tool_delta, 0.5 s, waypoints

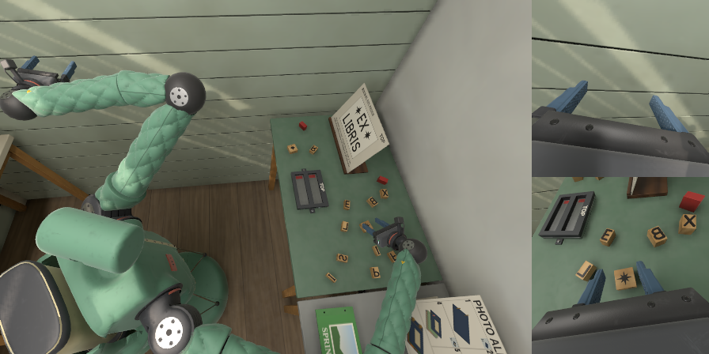R 493 1019 313, -29 68 68, 92 0 39, 56. L -704 602 740, 3 7 100, 99 10 -4, 110. Base. Camera 1947, 3 89 46, 100 -4 0

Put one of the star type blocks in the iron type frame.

R474501527500500500500 L500500500 B500500500
